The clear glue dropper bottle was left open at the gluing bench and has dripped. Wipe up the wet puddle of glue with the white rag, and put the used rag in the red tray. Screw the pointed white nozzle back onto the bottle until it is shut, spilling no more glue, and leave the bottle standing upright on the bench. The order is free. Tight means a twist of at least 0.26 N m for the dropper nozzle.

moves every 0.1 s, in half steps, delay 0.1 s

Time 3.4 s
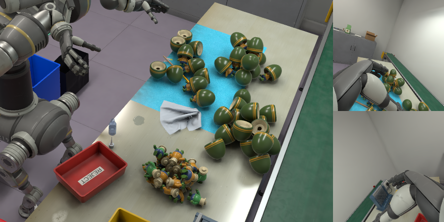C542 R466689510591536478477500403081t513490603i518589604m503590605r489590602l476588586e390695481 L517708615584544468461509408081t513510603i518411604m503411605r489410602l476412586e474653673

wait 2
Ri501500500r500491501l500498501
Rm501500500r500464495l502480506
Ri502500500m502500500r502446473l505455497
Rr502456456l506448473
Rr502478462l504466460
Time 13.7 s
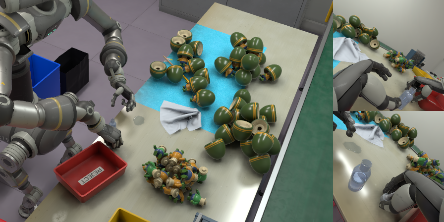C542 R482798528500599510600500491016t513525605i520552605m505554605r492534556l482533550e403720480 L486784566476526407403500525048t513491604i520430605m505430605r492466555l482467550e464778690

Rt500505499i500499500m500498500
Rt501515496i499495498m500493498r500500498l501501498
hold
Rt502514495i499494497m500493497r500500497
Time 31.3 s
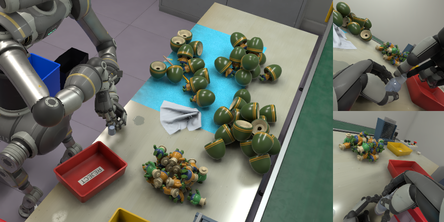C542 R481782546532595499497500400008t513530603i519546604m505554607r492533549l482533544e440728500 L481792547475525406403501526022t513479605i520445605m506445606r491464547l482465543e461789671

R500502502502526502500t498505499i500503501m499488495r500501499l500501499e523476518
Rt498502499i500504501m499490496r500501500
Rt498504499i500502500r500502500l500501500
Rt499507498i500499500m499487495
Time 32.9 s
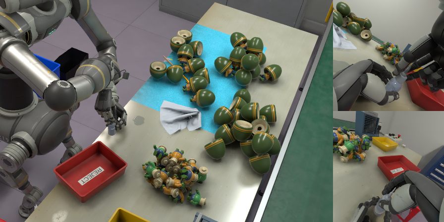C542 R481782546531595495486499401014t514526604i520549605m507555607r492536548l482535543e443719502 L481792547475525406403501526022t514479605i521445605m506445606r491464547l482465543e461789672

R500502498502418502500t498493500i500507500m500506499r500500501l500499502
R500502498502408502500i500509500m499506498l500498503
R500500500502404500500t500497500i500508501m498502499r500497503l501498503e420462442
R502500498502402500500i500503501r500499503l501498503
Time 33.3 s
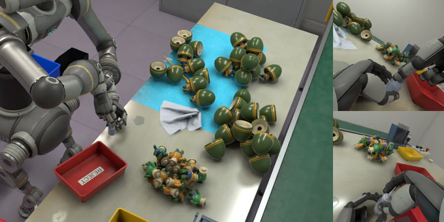C542 R481783546527595514544500410026t513520604i520557604m507560605r492536549l482533545e430711492 L481792547475525406403501526022t514479605i521445605m506445606r491464547l482465543e461789672

R502500498500402500500t500501500m499498500e400488444
R502500498500402500500r500500502e392520448
R502500498502404500500l500500501
R502500496502406500500r500500502l500500501
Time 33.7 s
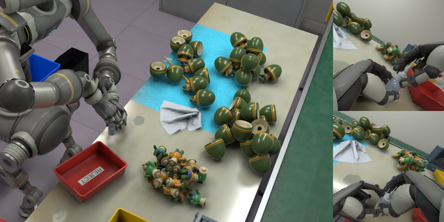C542 R480783547511595528592501461026t513520604i520558605m506559605r492534552l482532548e410711482 L481792547475525406403501526022t514479605i521445605m506445606r491464547l482465543e461789672

R504500498502418498500r500500502
R506500500502432498500l500500501
R504500500502442500500r500500502
R504498498500456500500l500501501e551418542
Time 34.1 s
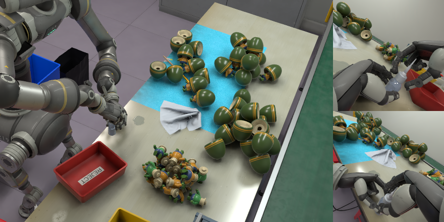C542 R480783547496595531599501512026t513520604i520558605m506559605r492534554l482532549e409702483 L481792547475525406403501526022t514479605i521445605m506445606r491464547l482465543e461789672

R504498494500472498500e524462522
R502500496500480500500
R502500500500482500500
R500500502500488500500
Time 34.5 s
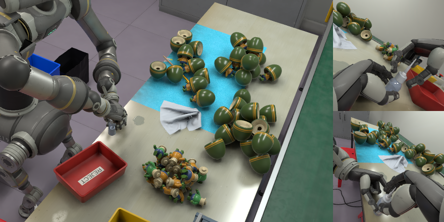C542 R480783546489595529593500536026t513520604i520558605m506559605r492534555l482533550e415692488 L481792547475525406403501526022t514479605i521445605m506445606r491464547l482465543e461789672

hold
R500500500500498500500
hold
hold
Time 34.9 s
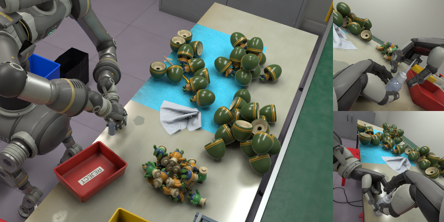C542 R480782546487595528591500541026t513520604i520558605m506559605r492534556l482533550e413697486 L481792547475525406403501526022t514479605i521445605m506445606r491464547l482465543e461789672

hold
hold
hold
hold
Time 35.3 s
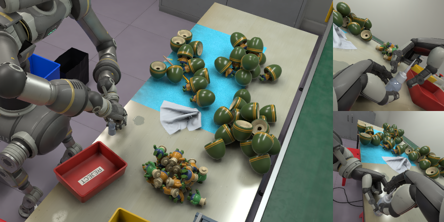C542 R480782546487595528591500541026t513520604i520558605m506559605r492534556l482533550e413697486 L481792547475525406403501526022t514479605i521445605m506445606r491464547l482465543e461789672

hold
R504502496t500503500i500497500m500497500
R506504494t500505500i500495500m500495500e493520491
R504502494t500505500i500495500m500495500e491524491
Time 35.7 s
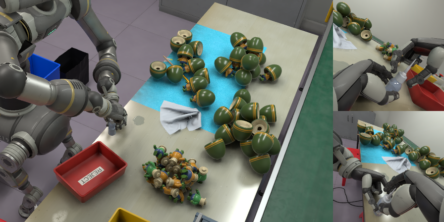C542 R481782546487595528591500541023t513522604i520557605m506557605r492534556l482533550e413699485 L481792547475525406403501526022t514479605i521445605m506445606r491464547l482465543e461789671

Rt500502500i500494500m500495500e492518493
R502500500t500499500i500494500m500495500
Ri500494500m500495500e494510496
R500502498500514500500m500499500e496500500
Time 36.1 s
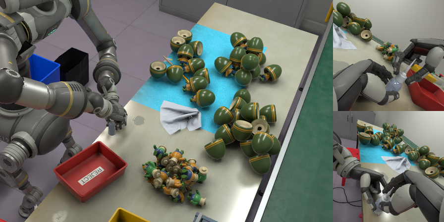C542 R481783545487595528591500541016t513522605i520550606m506551605r492534556l482533550e411701484 L481792547475525406403501526022t514479605i521445605m506445606r491464547l482465543e461789671

R498502498500528502500t501520494i498492497m499493497r500500499l500500499e490498497
R496502502500532502500t504536484i496485493m499486492r500500497l500500498e483522491
R496504502502538500500t507545473i495478488m498479487l501500498e465558479
R498504498500556500500t507542474i496479488l501500498e458592477
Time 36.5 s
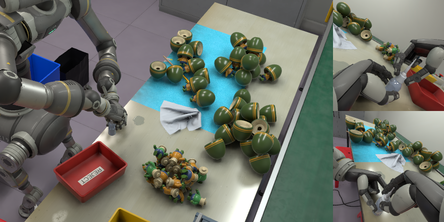C542 R480783546492595530597501524012t513526604i519548605m506551605r492534554l482533548e407706482 L481792547475525406403501526022t514479605i521445605m506445606r491464547l482465543e461789671

R498502496500572500500t506539476i497480489r500500498l501501498
R498502496500584500500t506540474i496480489m498477486r500500498
R498502498500588500500t506539475i496481490r500500498l500500498
R498502500500590500500r500500498l500500498
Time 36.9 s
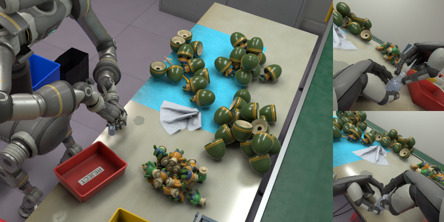C542 R480783545508595530596501471009t513528604i520547605m505552605r492534551l483534546e406721481 L481792547475525406403501526022t514479605i521445606m506445606r491464547l482465543e461789671

R498504502500590500500e578528530
R498506504500590500500r499500498l500500498e593520541
R498506504500590500500
R498506504500586502500e592520555
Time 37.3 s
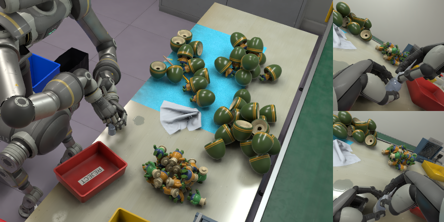C542 R481783545526595518558500419009t514528604i519547605m504551605r492534549l482533544e423727488 L481792547475525406403501526022t514479605i521445606m506445606r491464547l482465543e461789671

R498508506500582502500i497480489r500501498l500501499e592490559
R498508506500572502500e580466556
R498506504500562502500e564462549 Li498513496m499516493
R498506504502550502500e547470540
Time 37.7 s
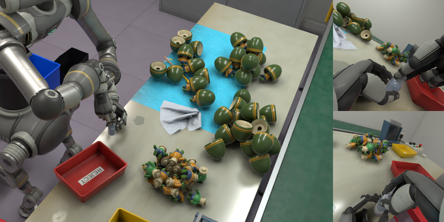C542 R481783546532595501505500400009t514528603i519547605m504552605r492535547l482534543e440723499 L481792547475525406403501526022t514479605i521445605m506445606r491464547l482465543e461789672

R498506504502540502500e534478531
R498506504502528502500t504538476r500501499l500501500e522484522
R498506502502518502500 Lt500468487i498512496
R498506502502510502500e506492506
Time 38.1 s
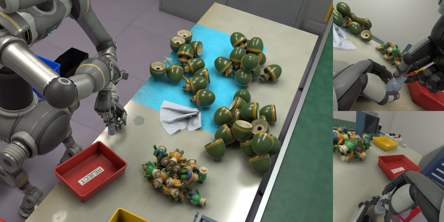C542 R481783546531595493479499402009t513528603i519547605m504552605r492535547l482535543e445719504 L481792547475525406403501526022t514479605i521445605m507445606r491464547l482465543e461789672

Li498511497m498515494
Lt501469488
hold
R502502500500500500500m500475485
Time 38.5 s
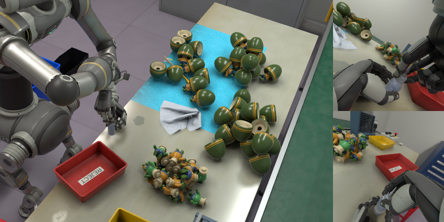C542 R480783546531595492476499403009t512528603i519547605m504552605r492536547l482535543e445718505 L481792547475525407403501526022t514479605i522445606m506445606r491464547l482465543e461789672

hold
R500502500
hold
R500500500500500500500
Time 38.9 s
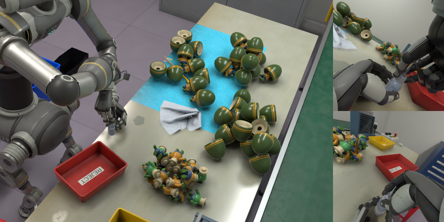C542 R481783546532594491476499403009t512528603i519547605m504552605r492536547l482535543e446718505 L481792547475525407403501526022t514479605i522445606m506445606r491464547l482465543e461789672

hold
hold
R500502500
hold
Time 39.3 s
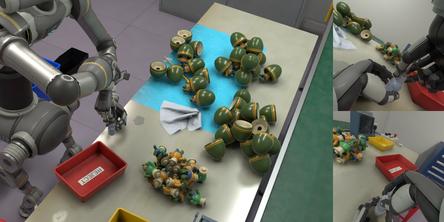C542 R481783546532594490476498403009t512528603i519547605m504552605r492536547l482535543e446718505 L481792547475525407403501526022t514479605i522445606m506445606r491464547l482465543e461789672

R500502500502500502500t502521492i498490496m500486494
R498506502504500502500t499500500i500499500m500499500e500492498
R498508502506498504500t500499500i500501500m500501500e500486500
Re502484502
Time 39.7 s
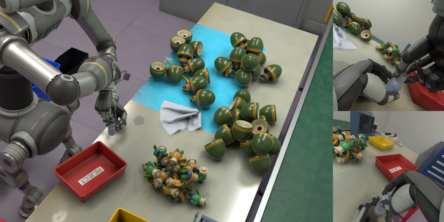C542 R481783546531595491476499403013t512526604i520549606m504553605r492536547l482535543e446716505 L481792547475525407403501526022t514479605i522445606m506445606r491464547l482465543e461789672

Rt500500499i499499499m500501499e504484504
Ri499499499e506484506
Rt500496499i499503499m500504500r500500501
Rt500492500i500509499m501509500l500499501
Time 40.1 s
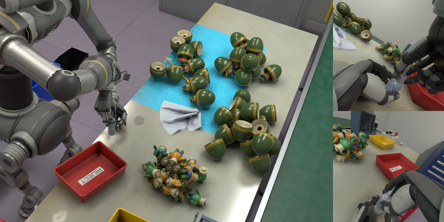C542 R480784546530595492477500403016t512525603i520551605m504555605r492536547l482535543e446713506 L481792547475525406403501526022t514479605i522445606m506445606r491464547l482465543e461789672

Rt500489501i500514499m501512500r500498505l500498504
Rt500490501i500516500m501510500r500499503l500499503
Rt500494501i500508501m501505501r500499506l501499505
R500500500500496500500t500504501i500499501m501498501r500499505l501499505e500488502
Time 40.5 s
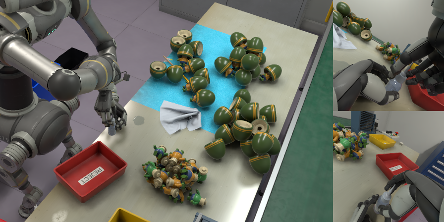C542 R480784546530595493477500403040t512514604i520567604m505567605r492534551l482534546e447713506 L481792547475525406403501526022t514479605i522445606m506445606r491464547l482465543e461789672

R500500498500474500500t500507500m500495500e494470496
R500500496500448500500i500495500m500494500r500500502
R500500494500430500500i500495500m500494500
R500498494500422500500i500495500m500495500
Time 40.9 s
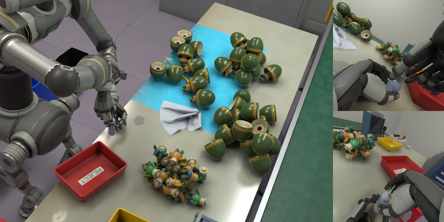C542 R480784546531595501502500400030t512520604i520563605m505562605r492534555l482533550e443707503 L481792547475525406403501526022t514479605i522445606m506445606r491464547l482465543e461789672

R500498496500418500500t501503500i500498500m500498499l500500499e441464453
R500498496502418500500t502517496i499492498m500492497r500500498l500500498
R502498498502416500500t500499500i500499500m500499500r499500500l500500499e411504435
R502500496500420500500t501509498i500494499m500494499r500500499l500500499e397538430
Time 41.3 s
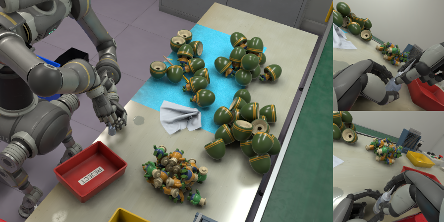C542 R480783546525595518559500419017t513527603i519556604m505556604r492534554l482533549e428703492 L481792547475525406403501526022t514479605i522444606m506445606r491464547l482465543e461789671

R504500494500438500500t499492501i501503501m500503501r500500501l500500501e414542447
R502498496500458500500t499495501e440528469
R502500498500478500500t499493501m500504501
Rt499497501
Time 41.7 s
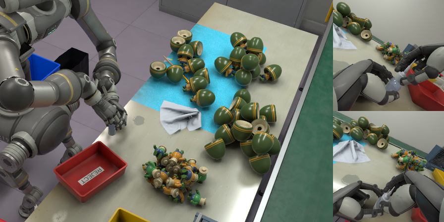C542 R480783546516595526585500447022t513523604i520557605m505557605r492534555l482533550e416709484 L481792547475525406403501526022t514479605i522444606m506445606r491464547l482465543e461789672

Rt500499500m500500501
Rt500501500m500499500
Rt500503500i500499500m500498500
Rt500505500i500495500m500495499e496510498
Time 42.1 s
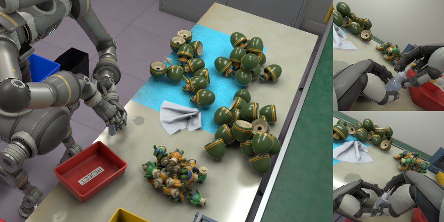C542 R480783545515595527587500450026t513520604i520558605m505558606r492534555l482533550e414709484 L481792547475525406403501526022t514479605i522444606m506445606r491464547l482465543e461789671

Rt500505500m500494500
Rt500505500i500495500m500495500e494516496
Rt500505500i500495500
Rt500499500i500495500m500501500
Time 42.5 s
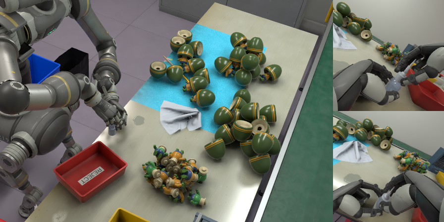C542 R480783545515595527587500450016t513524605i520553605m505554606r492534555l482533550e413712483 L481792547475525406403501526022t514479605i522444606m506444606r491464547l482465543e461789672

R500502500500502500500t500499500i500495500
R500502500500522500500t502518494i498493497m500490496r500500499l500500499
R500502502502546500500t504532486i497486494m499483493r500500497l501500498
R500502504500566500500t502525490i498490495m499488495 Lt502470488i497512496
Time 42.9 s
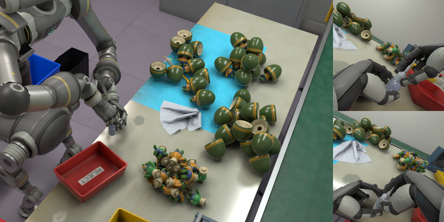C542 R480783545518595525581500441013t513526605i520550605m506553605r492534555l482533550e417714485 L481792547475525406403501526022t514479605i522444606m506444606r491464547l482465543e461789672

R498504504500574500500t503526489i498488495m499487494l501500498e579518542
R498506504500574500500t506529486i497486494m499483492r500500498l501500498
R500508504500570500500t509532483i497485493m499480489r500500498 Lt502469487i498514495m499517492
R498508502500560502500t512535480i497483492m500477487r500500498l500500498e557516542 Lt502467486i498515495
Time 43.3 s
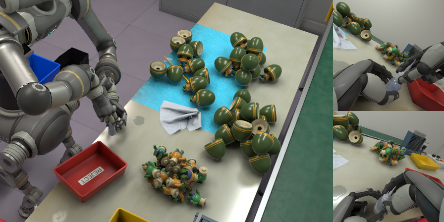C542 R481783546529595513541500409010t507529603i520549605m503554606r492534552l483533547e432719493 L481792547475525407403501526022t514479605i521444606m506444606r491464547l482465543e461789671

R498508502500548502500t513538477i497482491m500474485r500500498l500500498e547492538
R498506500500534502500t513538475m497472483r500500498e534484529
R500506500500522502500i494487493r500500498l500501498
Rm499471482r500501498e511496509
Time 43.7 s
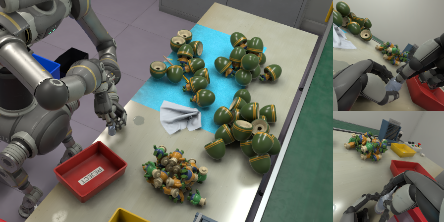C542 R481783546532595503510500401006t506531602i518542602m505557606r492533550l482533545e440717500 L481792547475525407404501526022t514479605i522445606m507444606r491464547l482465543e461789671

R496510498t517538475i500491495m499470482 Lt502468487i496513496m497517492
hold
Rt519538474i500492496r500501499l500501499 Lt503469488i497512496
R502500498500500500500t516537475i497494497m498469481
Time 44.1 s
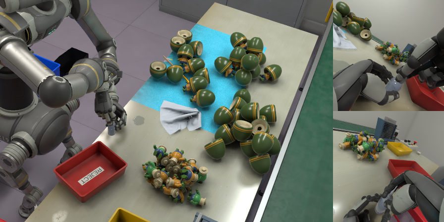C542 R480783546531595502508500400004t508532602i521540601m505557606r492534548l482534544e441716500 L481792547475525407404501526022t514479605i521444606m505444606r491464547l482465543e461789671

Li498514495m500516493
R502502498m499467479r499501499
hold
hold
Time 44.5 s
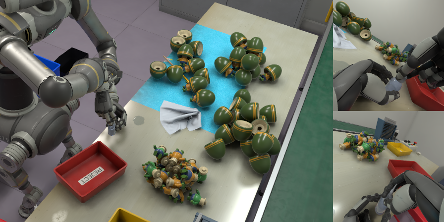C542 R481783546532595502508499400004t508533602i519541602m504558607r492535547l482535543e441716500 L481792547475525407404501526022t515479605i521444606m506444606r491464547l482465543e461789671

R500500500500500500500
hold
Rt517535476m500466478
hold
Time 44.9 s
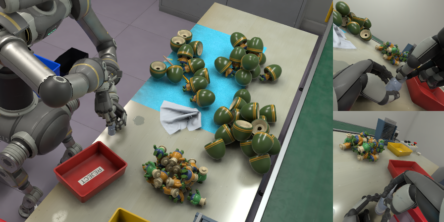C542 R481783546532595502508499400004t508533602i519541602m504558607r491536547l482535543e441716500 L481792547475525407404501526022t515479605i521444606m506444606r491464547l482465543e461789671

R500502498t514529484i499496498m500473486 Lt501468487m498517492
R498506498502502502500t505510496i499499499m500490496
R496510498t499500500i500501500m499500500 Lt501467486i497515495m498518492
R496510498502500502500t500499500m499500500 Lt502466486
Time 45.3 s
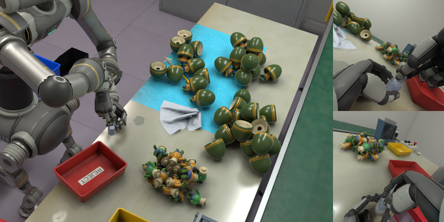C542 R481783546532595502508499400005t507532602i519540601m504559607r491536547l482535543e441716500 L481792547475525407404501526022t515479605i521444606m505444606r491464547l482465543e461789671

Ri500502501m499500500 Lt502465485
Rt502500500i501504502m500501500 Li497515495
Rt502499500i501506502m500503500
Rt504492501i502515504m501506499r500500501l500500501
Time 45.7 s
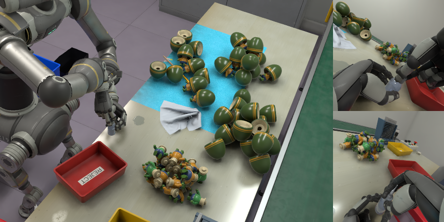C542 R481783546532595502508500400008t506530602i519540601m503560607r491536547l482535543e441716500 L480792547475525407404501526022t514479605i521445606m504445606r491464547l482465543e461789671

Rt506486501i502524504m501507498r500499503l500499503
Rt505485501i501531504m501508498r500498506l501498504 Lt502466486m500517492
Rt503489501i500535503m501505499l501499504
Rt501495501i500534502m501501500r500500503l500500503
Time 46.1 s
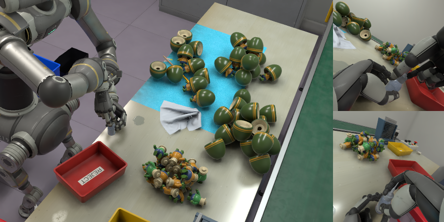C542 R481783547532595503509500400031t512516604i520551602m505569605r491534551l482533546e441716500 L480792546475525406404501526022t515478605i521444606m504444606r491464547l482465543e461789671

Rt501503501i499514501r500500504l500500503 Lt500468487i498515495
R502496498i500492501m500495500
R502492500i500485501m500495500e502482502
R502492500t500502500i500487500m500495500e504474504 Lt499469487i498514495m500516493
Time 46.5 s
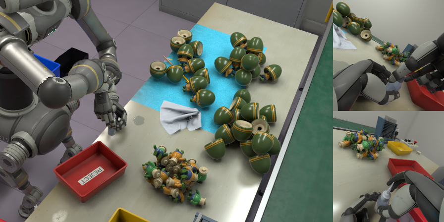C542 R480784546531595503508500400040t513517605i520572605m505567605r491534555l482533549e441715500 L481792547475525406403501526022t515479605i521444606m505445606r491464547l482465543e461789671

R502492500i500495500m500495500e504474506
R500494500i500496500e502482502
R500498500500498500500t500506499m500497499
R500500500500484500500t500499500i501500500m500499500 Lt500467486i497514495m499517492
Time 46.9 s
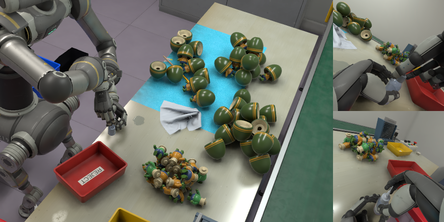C542 R480782546531595503508500400032t513518605i520564605m505562605r491534556l482533550e441711501 L481792547475525406403501526022t515479605i522444605m506445606r491464547l482465543e461789671

R500500498500468500500t500500499i501500500
R500502496500454500500t500497500i500498500
R502502496500446500500e453492460
R502500496500442502500 Lt500466485i497515495m498518492
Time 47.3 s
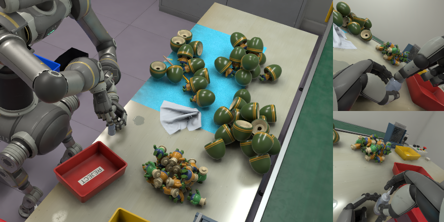C542 R480782546530595510534500406030t513519604i520562605m505561605r491534556l482533550e434709495 L481792547475525406403501526022t515479605i521444605m506445606r491464547l482465543e461789672

R500500496500440500500
R502500496500440500500
R502502496502442500500
R502502496502452500500e442510469 Lt500465485i497516495
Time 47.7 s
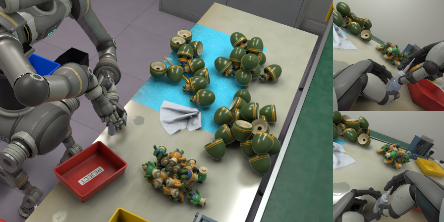C542 R480782546522595521571500429030t513518604i520560605m505561605r491534556l482533550e422706487 L481792547475525406403501526022t515479605i521444605m505445606r491464547l482465543e461789671

R502502498500468500500e456526477
R502502498500482500500
hold
hold
